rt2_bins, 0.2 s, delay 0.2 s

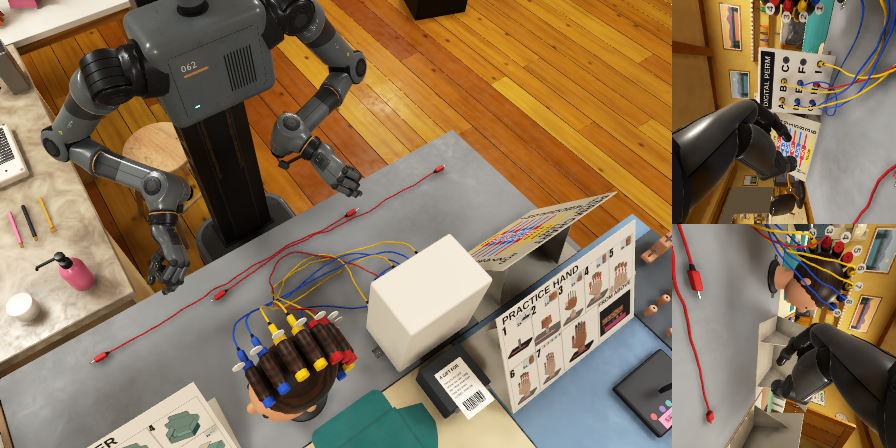R 392 -350 177, 25 -79 -56, 94 33 -4, 12, tips 17 27 123, 25 66 125, 6 44 75, -13 41 67. L 418 182 180, 36 67 -65, -93 24 -27, 12, tips 17 -27 124, 25 -66 125, 6 -44 75, -13 -40 67. Camera 1031 -274 1196, -45 29 -84, 56 83 -1

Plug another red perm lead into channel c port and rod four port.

0 119 85 116 135 115 104 223 128 128 128 128 128 128 128 128 128 128 128 128 119 125 109 129 131 153 225 128 128 128 128 128 128 128 128 128 128 128 128
